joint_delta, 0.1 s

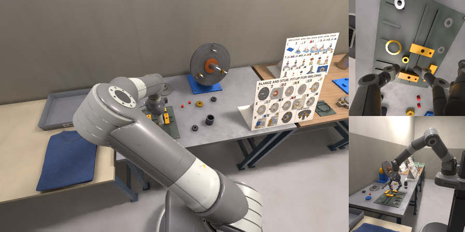R joints -69 53 -55 106 41 59 -54, 546 255 941, 5 2 -100, 91 42 6, 33, tips 0 -29 176, 30 124 157, 0 27 179, -30 124 157. Torso joints 834. Base. Head 0 54. Camera 13 157 1694, 59 0 -81, 0 -100 0

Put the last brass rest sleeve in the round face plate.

R497514507500519495498501t500500500i500500500m500500500r500501499 T499 B500500500
